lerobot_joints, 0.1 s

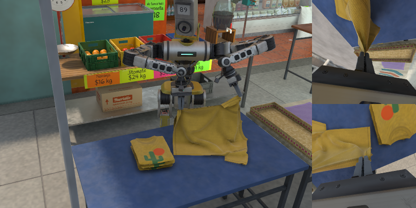R joints 101 26 -102 109 87 -77 -104, 424 -51 234, 18 3 -98, 13 -99 -1, 3. L joints 127 53 -125 135 -101 97 -29, 368 290 291, 28 48 -83, -94 29 -16, 3. Torso joints 464. Base. Camera 1948 -224 1091, -88 2 -48, 1 100 2
{"right_j1.pos": 100.9, "right_j2.pos": 25.9, "right_j3.pos": -102.0, "right_j4.pos": 108.7, "right_j5.pos": 86.6, "right_j6.pos": -76.9, "right_j7.pos": -104.3, "right_grip.pos": 3, "left_j1.pos": 127.4, "left_j2.pos": 52.9, "left_j3.pos": -124.7, "left_j4.pos": 134.8, "left_j5.pos": -100.9, "left_j6.pos": 96.5, "left_j7.pos": -28.7, "left_grip.pos": 2, "t1.pos": 464.1, "forward.pos": 0.0, "left.pos": 0.0, "turn_left.pos": 0.0}

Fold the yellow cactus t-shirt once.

{"right_j1.pos": 100.6, "right_j2.pos": 26.0, "right_j3.pos": -102.0, "right_j4.pos": 108.5, "right_j5.pos": 87.0, "right_j6.pos": -76.9, "right_j7.pos": -104.7, "right_grip.pos": 0, "left_j1.pos": 127.4, "left_j2.pos": 53.1, "left_j3.pos": -124.5, "left_j4.pos": 135.0, "left_j5.pos": -100.6, "left_j6.pos": 96.4, "left_j7.pos": -28.7, "left_grip.pos": 2, "t1.pos": 464.0, "forward.pos": 0.2, "left.pos": 0.0, "turn_left.pos": 0.0}
